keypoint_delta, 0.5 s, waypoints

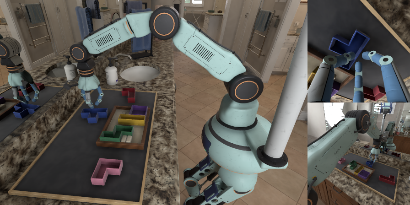R -284 449 701, 0 100 0, -7 0 100, 20, tips 0 -18 147, 16 9 147, -15 9 147. Base. Camera 1421, 1 53 85, 100 -2 0

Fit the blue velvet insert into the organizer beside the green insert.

R498522505498499505499500496t500499499i500500500m501499499 B499501500
